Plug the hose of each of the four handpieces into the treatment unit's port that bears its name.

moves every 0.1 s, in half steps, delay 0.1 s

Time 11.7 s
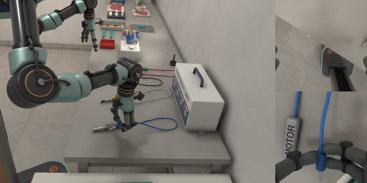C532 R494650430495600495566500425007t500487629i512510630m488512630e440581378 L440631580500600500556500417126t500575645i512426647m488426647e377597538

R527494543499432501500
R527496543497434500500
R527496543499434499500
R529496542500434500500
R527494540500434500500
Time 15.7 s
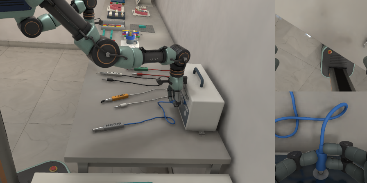C532 R550652475508600501487500599006t500487629i512510630m488512630e474581441 L439631580500600500556500417126t500575645i512426647m488426647e377597538

R544498503
R540496501
R541496502
R538496502
R525496501
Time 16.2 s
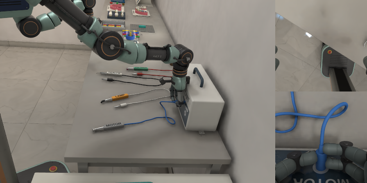C532 R552652475508600501487500599007t500487629i512510630m488512630e479576444 L438631580501600500556500417126t500575645i512426647m488426647e377597538

R511496500
R500496500
R492496500
R490496498
hold
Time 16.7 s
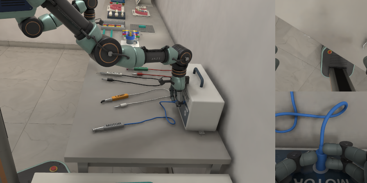C532 R552652475510600501487500599006t500487629i512510630m488512631e475581441 L440632580500600500556500417126t500575645i512426647m488426647e377597538

hold
hold
hold
R492498500t500512491i500491494m500489493
Rt500500498i500503499m500500498
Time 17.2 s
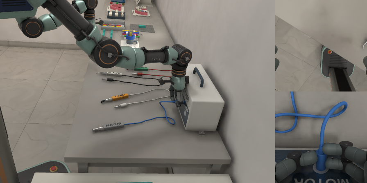C532 R552651475509600501487500599006t500487629i512510630m488512631e474581440 L440632580500600500556500417126t500575645i512426647m488426647e377597538

Rt500491500i500511501m500509500
Rt500489501i500513501m500510500
Rt500489501i500511501m500510500
Rt500495500i500505500m500505500
Rt500499500i500501500m500501500
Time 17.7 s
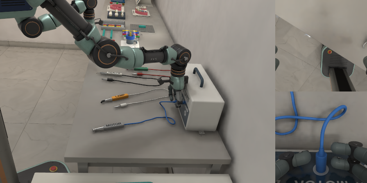C532 R551651475509600501487500599029t500476630i512522631m488522631e474581440 L440632580500600500556500417126t500575645i512426647m488426647e377597538

Rt500501500
hold
R497494500
R490482498
R479466498500504500500
